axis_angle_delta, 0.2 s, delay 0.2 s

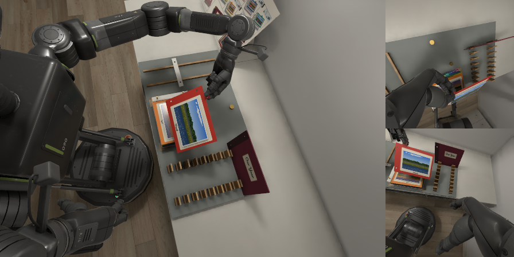R 252 -189 1104, -43 22 -88, 90 -1 -44, 96, tips 15 -12 123, 23 106 124, 6 106 125, -10 40 66, -22 39 60. L 508 182 994, -59 -75 -30, -37 -8 93, 0, tips 15 -41 124, 23 -54 125, 6 -54 124, -10 -43 56, -22 -41 51. Base. Camera 426 -155 1592, 6 33 -94, 99 8 9

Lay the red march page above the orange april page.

right position: 0.0 0.0 0.0; thumb: 0.0 0.0 0.0; middle: 0.0 0.0 0.0; ring: 0.0 0.0 0.1; little: 0.1 0.0 0.0
left position: -2.1 2.9 -4.4; rotation: -0.37 0.93 -0.02 16.9; thumb: 0.1 -1.6 -0.7; index: -0.2 0.9 -0.4; middle: 0.0 0.6 -0.3; ring: 0.0 0.0 0.0; little: 0.1 0.0 0.0
base: 0.0 0.0 0.0
